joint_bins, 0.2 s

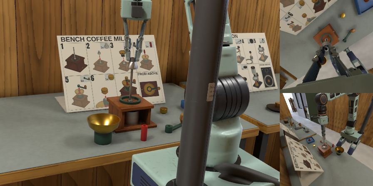R joints -4 17 -12 90 4 74 15, 511 -41 251, 0 0 -100, -39 -92 0, 17. Torso joints 248. Base. Camera -557 526 506, 83 -47 -31, -47 -88 7

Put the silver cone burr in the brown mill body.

128 130 128 135 129 119 128 17 128 128 128 128
